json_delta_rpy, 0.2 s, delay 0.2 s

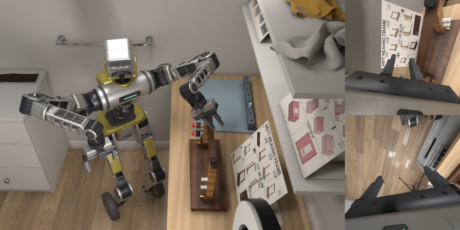R 376 -275 272, 0 0 -100, 0 100 0, 110. L 532 218 380, 52 40 -75, -50 -57 -65, 36. Base. Camera 1340 -509 1437, -62 38 -68, 53 85 0

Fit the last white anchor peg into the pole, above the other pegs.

{"left": {"position": {"x": -8.2, "y": 41.4, "z": -2.6}, "rotation": {"roll": -5.7, "pitch": -2.4, "yaw": 7.8}}}
